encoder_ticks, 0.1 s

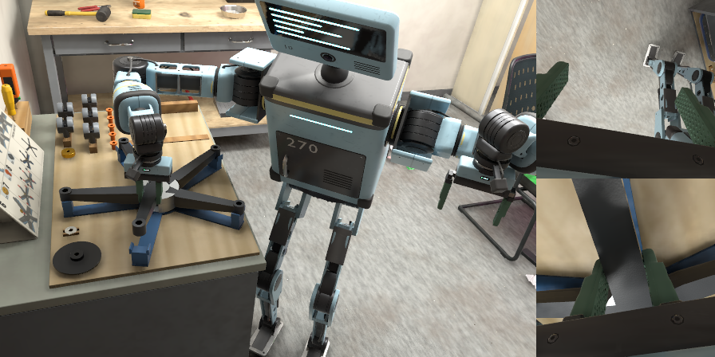R joints 117 71 -91 118 -89 91 25, 427 -354 117, 0 -1 -100, 38 -93 1, 34. L joints 156 87 -97 129 -65 115 -132, 297 398 275, 0 0 -100, 0 -100 0, 110. Torso joints 430. Base. Camera 1276 240 930, -77 -25 -58, -37 92 9
3377,2852,1009,3386,1036,3084,2331,34,3818,3039,948,3521,1313,3354,546,110,430,0,0,2048

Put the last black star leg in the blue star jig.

3372,2851,1008,3384,1031,3079,2330,25,3818,3039,948,3521,1313,3354,546,110,430,0,0,2048
